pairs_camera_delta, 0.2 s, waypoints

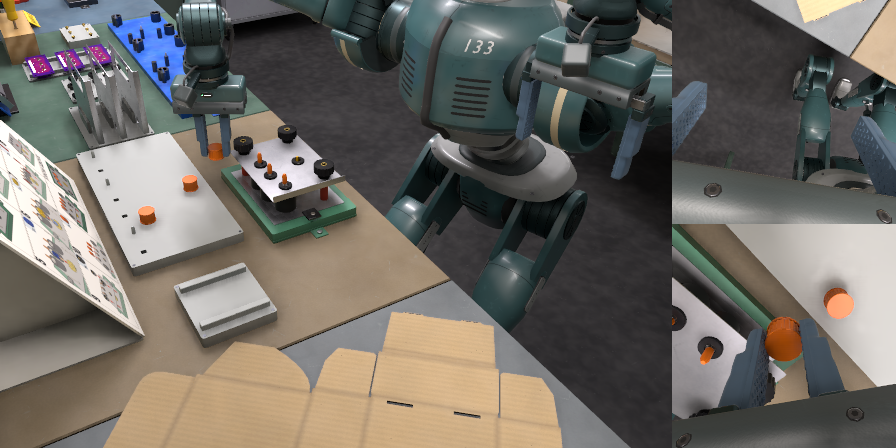R -200 -127 1092, -1 80 60, -100 -1 -1, 25. L 267 -88 747, 0 80 60, -70 -43 57, 110. Base. Camera 657, 0 -80 -60

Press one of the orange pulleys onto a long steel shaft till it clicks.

R: position x=+47 y=-12 z=+0 rotation rx=+0.1 ry=+0.3 rz=-0.3 grip=-25 | L: position x=+0 y=+0 z=+0 | base forward=+0 left=+0 turn_left=+0.0
